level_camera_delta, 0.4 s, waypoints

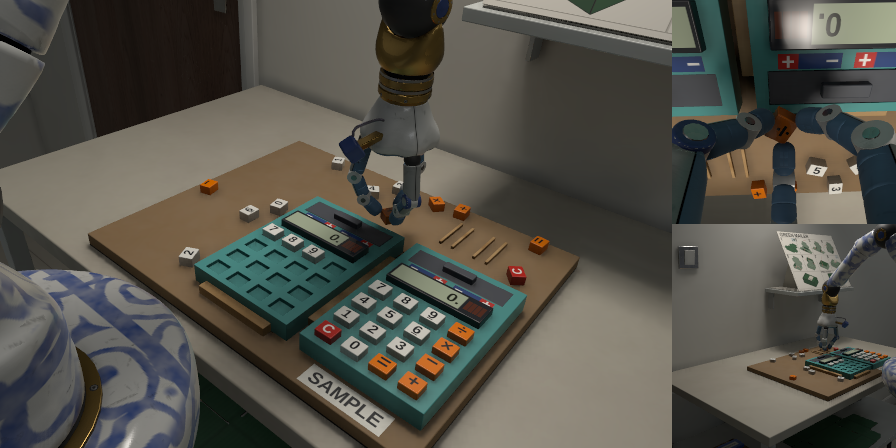R 87 371 611, 0 100 4, -33 -4 94, 20, tips 0 -17 147, 16 10 147, -17 10 146. Base. Camera 1252, 3 55 84, 100 -5 0

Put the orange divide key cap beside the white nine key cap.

R453499445505582505485t500506498i493495497m507496497 B500500500
